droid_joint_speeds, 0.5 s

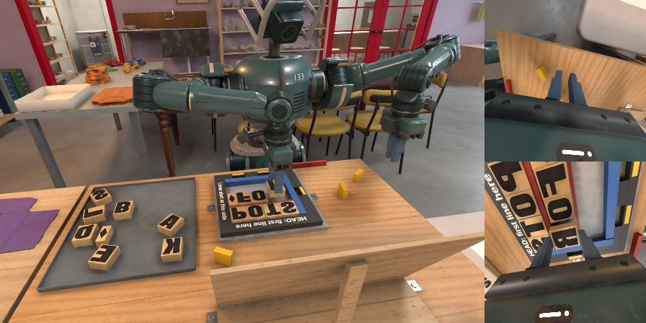R joints 107 29 -100 110 -77 84 168, 397 -74 72, 0 0 -100, -100 -2 0, 49. L joints 134 58 -124 119 -69 84 -36, 382 260 115, 0 1 -100, 100 2 0, 14. Torso joints 318. Base. Camera 978 -230 482, -86 10 -50, 13 99 -2

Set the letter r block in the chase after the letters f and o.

[-0.07, 0.01, -0.05, 0.02, -0.09, -0.06, 0.01, 0.61, 0.00, 0.00, 0.00, 0.00, 0.00, 0.00, 0.00, 0.87, 0.000, 0.000, 0.000, 0.000]
